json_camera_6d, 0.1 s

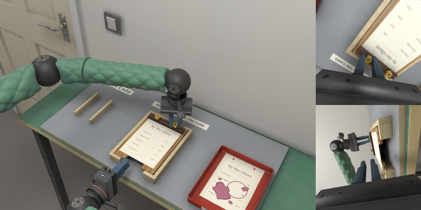R -108 195 1139, 54 -55 63, -3 74 67, 13. L 66 71 1291, 0 72 70, -99 -7 7, 18. Base. Camera 1026, 0 -72 -69
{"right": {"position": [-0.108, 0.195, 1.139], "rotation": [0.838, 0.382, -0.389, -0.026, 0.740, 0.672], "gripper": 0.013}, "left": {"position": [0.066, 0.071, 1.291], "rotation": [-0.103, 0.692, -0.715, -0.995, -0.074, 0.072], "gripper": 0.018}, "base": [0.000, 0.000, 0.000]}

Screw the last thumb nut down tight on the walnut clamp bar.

{"right": {"position": [-0.108, 0.196, 1.139], "rotation": [0.838, 0.382, -0.389, -0.026, 0.740, 0.672], "gripper": 0.013}, "left": {"position": [0.066, 0.071, 1.291], "rotation": [-0.587, 0.561, -0.584, -0.810, -0.411, 0.419], "gripper": 0.001}, "base": [0.000, 0.000, 0.000]}
